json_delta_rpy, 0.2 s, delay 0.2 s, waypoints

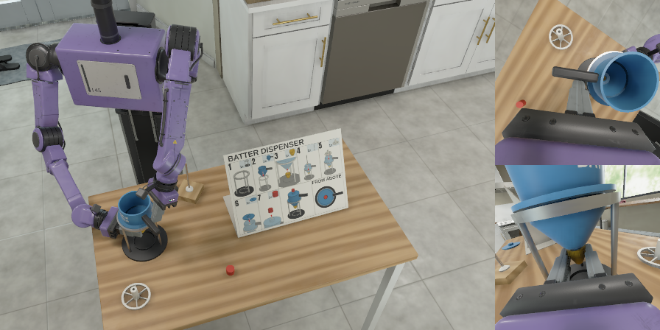R 509 163 841, 13 99 1, 99 -13 0, 30. L 544 245 965, 26 -25 -93, -69 -72 0, 0. Base. Camera 1361 629 2132, -67 -9 -74, -13 99 0

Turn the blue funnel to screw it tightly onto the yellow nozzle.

{"right": {"position": {"x": 0.3, "y": 0.0, "z": 1.8}, "rotation": {"roll": 0.0, "pitch": 0.2, "yaw": 0.2}, "grip": 0.00}, "left": {"position": {"x": 54.3, "y": -62.3, "z": -0.1}, "rotation": {"roll": -0.2, "pitch": -0.2, "yaw": 0.2}}, "base": {"forward": 0.2, "left": 0.0, "turn_left": 0.0}}
